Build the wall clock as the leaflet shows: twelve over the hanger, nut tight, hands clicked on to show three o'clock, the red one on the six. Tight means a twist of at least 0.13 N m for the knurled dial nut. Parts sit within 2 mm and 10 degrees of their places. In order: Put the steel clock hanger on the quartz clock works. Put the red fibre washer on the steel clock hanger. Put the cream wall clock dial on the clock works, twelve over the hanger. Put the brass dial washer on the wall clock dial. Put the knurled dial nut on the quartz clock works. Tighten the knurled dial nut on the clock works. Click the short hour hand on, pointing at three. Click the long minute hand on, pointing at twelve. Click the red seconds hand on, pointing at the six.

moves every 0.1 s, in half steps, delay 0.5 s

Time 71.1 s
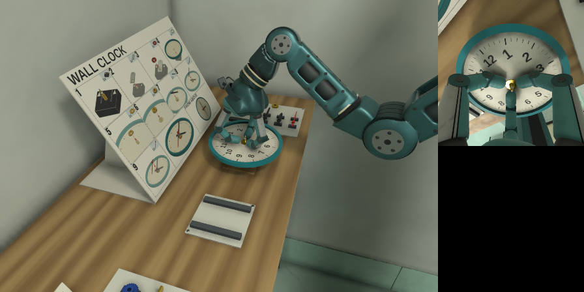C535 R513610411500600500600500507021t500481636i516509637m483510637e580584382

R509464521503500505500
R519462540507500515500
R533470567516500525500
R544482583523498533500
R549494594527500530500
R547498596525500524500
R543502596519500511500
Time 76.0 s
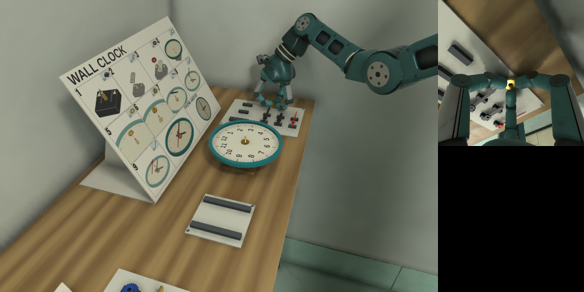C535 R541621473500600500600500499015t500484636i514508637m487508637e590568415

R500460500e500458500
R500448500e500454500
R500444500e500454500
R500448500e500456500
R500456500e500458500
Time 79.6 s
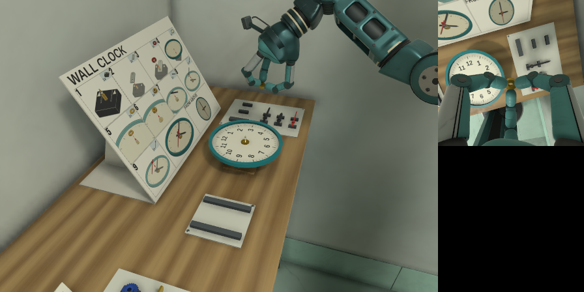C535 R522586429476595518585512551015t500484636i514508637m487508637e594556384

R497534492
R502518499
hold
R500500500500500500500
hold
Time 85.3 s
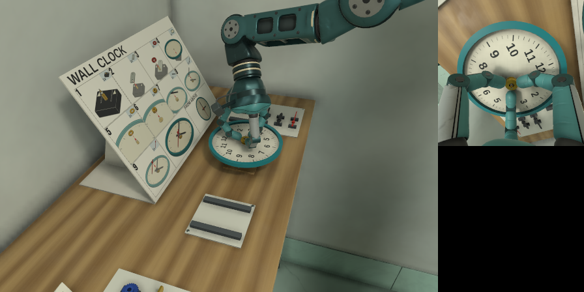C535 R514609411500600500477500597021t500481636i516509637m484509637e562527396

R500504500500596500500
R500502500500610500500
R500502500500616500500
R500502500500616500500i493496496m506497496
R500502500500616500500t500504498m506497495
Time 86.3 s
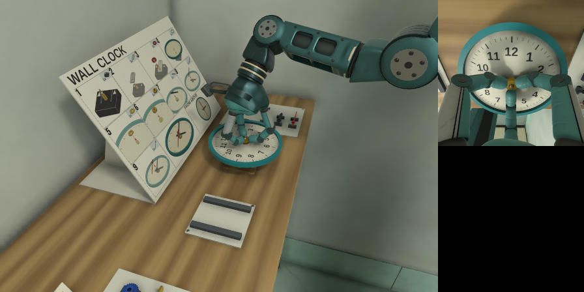C535 R514609411501600500581500559015t500485636i515508637m487508637e582551384

R500502500500504500500
Ri493496495m506497495
Rt500502499i495497497m504498497
R501502502500496500500t500501500i498499499m501499499
R501502502500486500500t500499500i501500500m499500500
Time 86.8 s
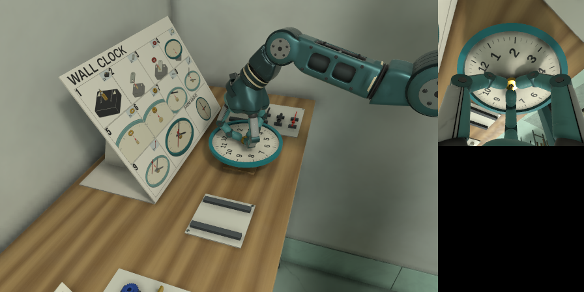C535 R514609411500600499596500471015t500485636i515508637m487508637e589557375

R503502501499448498500t500498500i501501500m499501500
R503502501501408497500t500497500i502501500m498501500
R500502500500388500500i502501500m498501500
R498500501499384503500
R498498501499384503500t500499500
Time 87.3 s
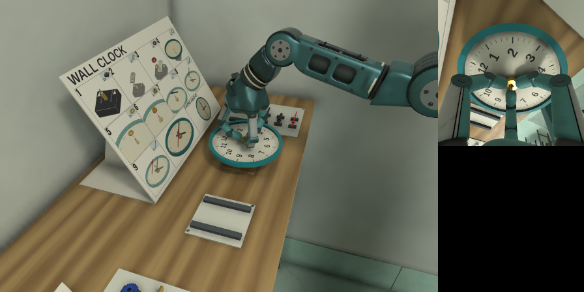C535 R514609411499600500596501471015t500485636i515508637m487508637e589557375

R498498501498384501500
R498498501500384500500m499501500
R498498501500388500500
R500500500498404501500
R500500500498422501500
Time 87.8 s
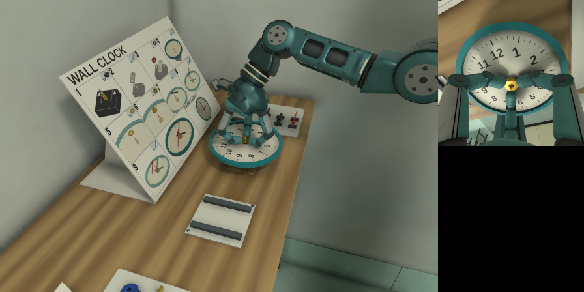C535 R514610411500600500585500553021t500481636i517510637m484509637e582551384

R500500500500432500500
R502498499500450500500
R502498499500474500500
hold
hold
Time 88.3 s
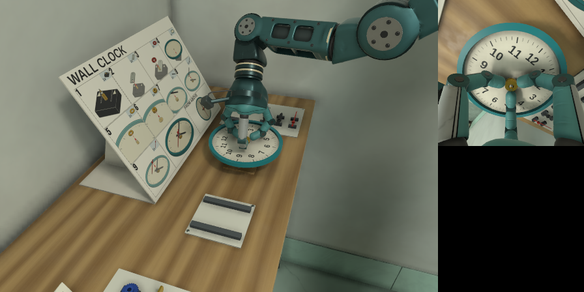C535 R514610411500600500513500599022t500481636i517510637m483510637e570538393

hold
hold
R499500498500504500500t500503500i497498500m503498500
R499502498500514500500t500505500i495497500m505497500
R500502500500540500500
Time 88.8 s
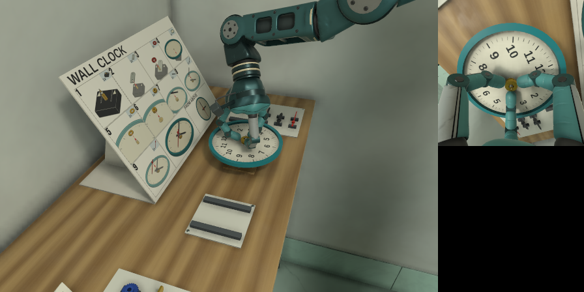C535 R514609411500600499476500597022t500481636i517510637m483510637e561526396

R500500500500568500500t500504500i500500499m500500499
R502502499500586500500t500500499i498499498m503499498
R502502499500602500500t500502498i495497496m505497496
R500502500500612500500m506497497
R500502500500616500500
R500502500500618500500
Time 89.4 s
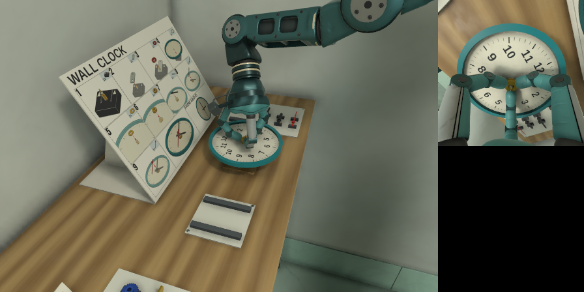C535 R514610411500600500489500599016t500484637i514508637m486508638e564531395

R502502499500618500500
R502502499500618500500t500503498
R500502500500616500500i496497498
R500502500501598502500
R500502500501556502500
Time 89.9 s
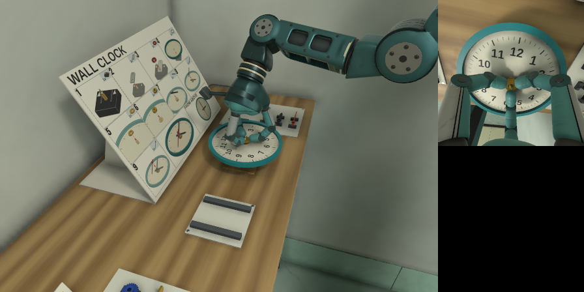C535 R514609411501600500578500563015t500484636i514508636m486508636e583552384

R500502500501520502500
R498502501
Rt500504497i495497497m505497497
Rt500503498i497498498m503498498
R500502500502494499500t500501500i499500500m501500500
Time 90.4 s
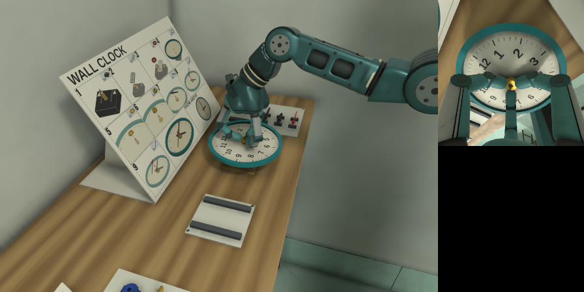C535 R514609411500600499598499478015t500484636i514508636m487508636e588557376

R500502500500476500500t500499500i501500500m499500500
R500502500499436498500t500498500i502501500m498501500
R500502500500402500500t500497500i502501500
R500502500500386500500m498501500
R498500501498384501500
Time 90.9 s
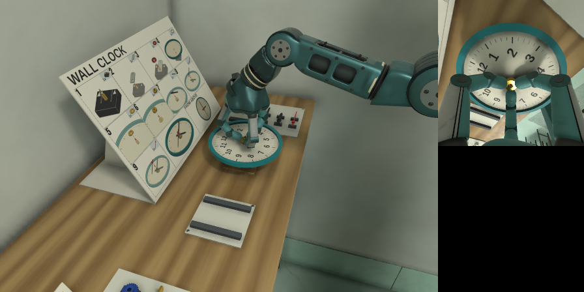C535 R514609411499600499595500470015t500484636i514508636m487508636e589557375

R498498501499384503500
R498498501499384503500
R500500500500384500500
R498498501500390500500
R500498500498410501500m499500500
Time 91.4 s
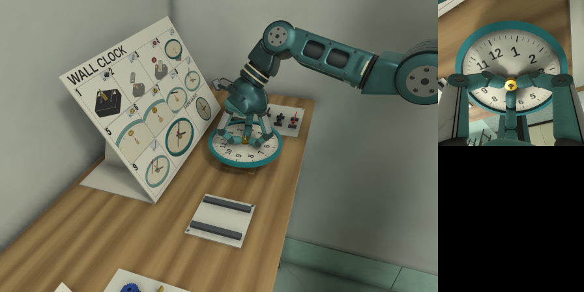C535 R514610411501600500592499540020t500481636i516509636m485509636e586554380

R500500500498426501500
R500500500500436500500
R500500500500456500500
R502500499
hold
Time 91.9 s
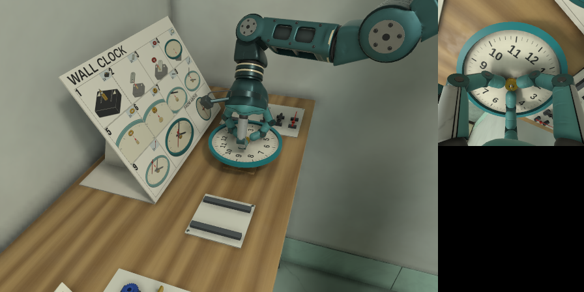C535 R514610411500600500509500600021t500481636i516509636m484509636e569537393

R502500499
hold
Rt500502500i499499500m502499500
R500500500500502500500t500505500i496498500m504497500
R500500500500508500500
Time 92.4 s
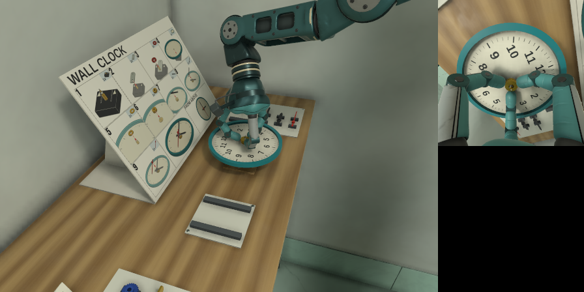C535 R514610411500600499477501597021t500481636i516509636m484509637e561525396

R500502500500534500500t500504500i496497500m504497500
R500502500500564500500t500500499i498499498m502499498
R503502501500584500500t500502498i496498497m505497496
R503502501499600498500i496498496
R502502499499610498500
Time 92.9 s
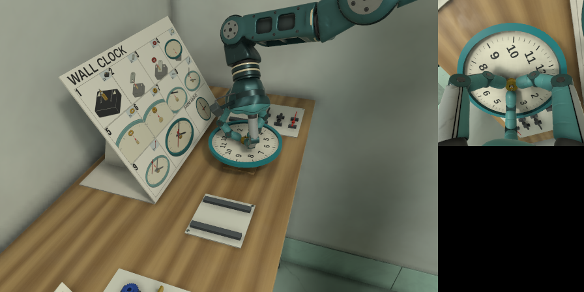C535 R514610411500600499478500598017t500484636i515509637m485508637e561526396

R502502499500616500500
R502502499500618500500
R502502499500618500500
R502502499500616500500
R502502499500618500500
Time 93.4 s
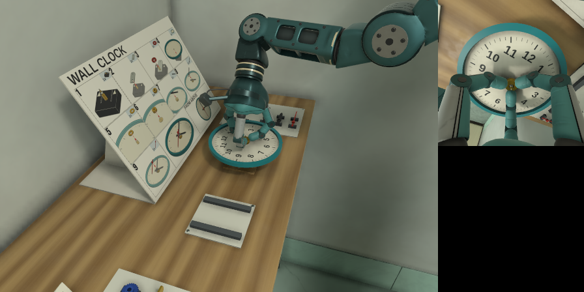C535 R514610411501600500552500586015t500484636i514508636m486508636e577545389

R500502500501606502500
R500500500501566502500
R500500500501526502500
hold
hold
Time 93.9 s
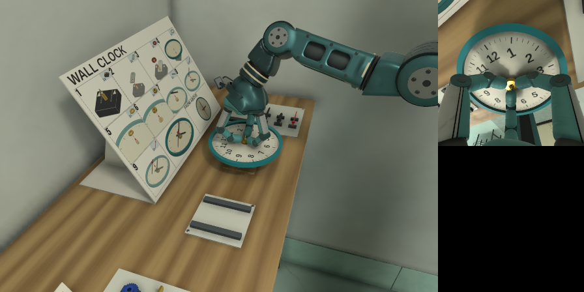C535 R514610411501600499600499499015t500484636i514508636m487508636e588556378

R500502500502496499500t500502499i497498498m503498498
R500502500502486499500t500501500i499499500m501499500
R500502500500448500500t500499500i501500500m499500500
R502502499499410498500t500498500i501501500m498501500
R502502499500388500500t500498500i502501500
